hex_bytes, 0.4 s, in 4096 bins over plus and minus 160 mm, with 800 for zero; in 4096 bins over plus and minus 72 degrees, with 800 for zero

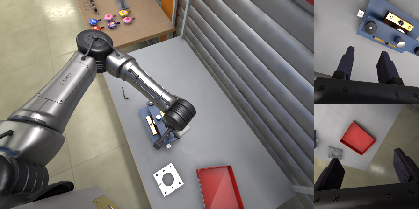R 437 372 -43, 0 100 0, 84 0 -54, 94. L 68 567 142, 0 100 0, -63 0 78, 45. Base. Head 33 66. Camera 799, 0 91 41, 100 0 0

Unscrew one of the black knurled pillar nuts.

8008008008008008000008C384C9BE7FD802B48859800800800800800
